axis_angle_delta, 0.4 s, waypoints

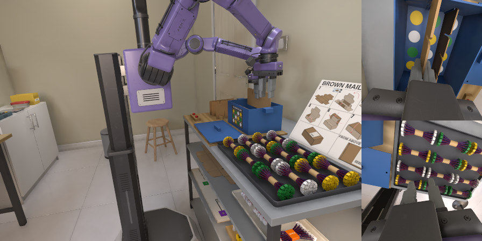R 489 -265 245, 0 0 -100, 41 -91 0, 26. L 633 22 177, 0 -7 -100, -100 4 0, 6. Base. Camera -6 -997 407, 18 94 -29, 97 -21 -7

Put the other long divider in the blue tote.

left position: 0.0 -0.1 -0.6; rotation: 0.03 -0.01 1.00 1.3; gripper: 0.0
base: 0.0 0.0 0.0
